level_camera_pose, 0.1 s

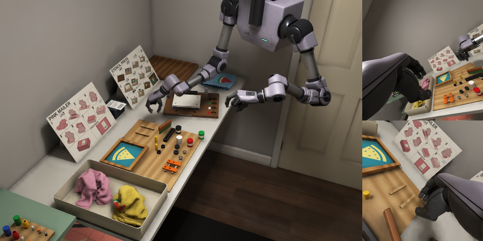R -146 1311 1907, 0 100 0, -100 0 7, 25, tips 15 27 124, 22 67 125, 5 67 125, -11 40 66, -27 38 60. L 260 1038 1546, -53 84 8, 83 54 -13, 40, tips 15 -19 124, 23 -74 126, 5 -74 125, -11 -40 66, -27 -38 59. Base. Camera 1450, 1 59 81, 100 -1 0
R464828727500600500400500507025t500500500i500500500m500500500r500500500l500500500 L565760636447584508583554487040t500500500i500500500m500500500r500500500l500500500 B500500500

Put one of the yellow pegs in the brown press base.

R464828726500600500400500507025r500500501 Lt500499500i500501500 B514508552
